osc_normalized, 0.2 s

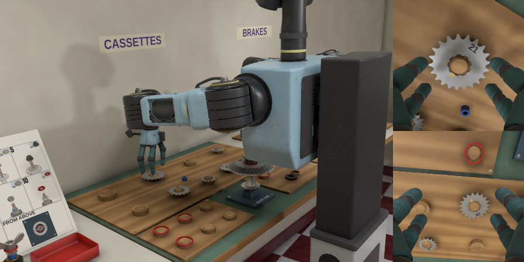R 340 -238 151, 0 0 -100, -9 100 0, 84, tips 19 -50 131, 19 50 131, -19 49 131, -19 -50 132. L 577 32 52, 0 0 -100, 43 -90 0, 71, tips 19 44 131, 19 -43 131, -19 -43 131, -19 43 131. Base. Camera -427 887 530, 66 -71 -27, -74 -67 -4

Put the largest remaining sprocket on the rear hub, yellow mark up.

[0.001, 0.000, -0.002, 0.000, 0.000, 0.000, -0.50, 0.000, 0.000, 0.000, 0.000, 0.000, 0.000, 0.000, 0.000, 0.000, 0.000, 0.000, 0.000, 0.005, -0.003, -0.070, 0.000, 0.000, 0.000, -0.28, 0.000, 0.000, 0.000, 0.000, 0.000, 0.000, 0.000, 0.000, 0.000, 0.000, 0.000, 0.000, 0.000, 0.000, 0.000]
